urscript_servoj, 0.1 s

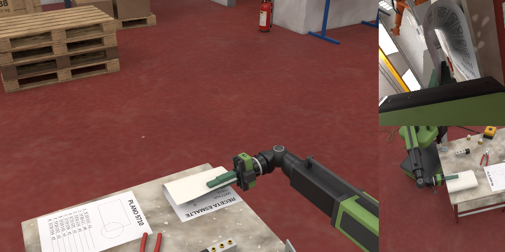R joints -47 159 84 -88 -171, 333 678 847, -70 71 -11, -4 -19 -98, 2. Torso joints 375. Camera -572 418 1611, 81 29 -50, 32 -95 -3
servoj([-0.8220, 0.159, 1.4606, -1.5312, -2.9774])
rq_move(251)
set_torso([0.375])

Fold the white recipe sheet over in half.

servoj([-0.8277, 0.129, 1.3937, -1.5343, -2.9755])
rq_move(255)
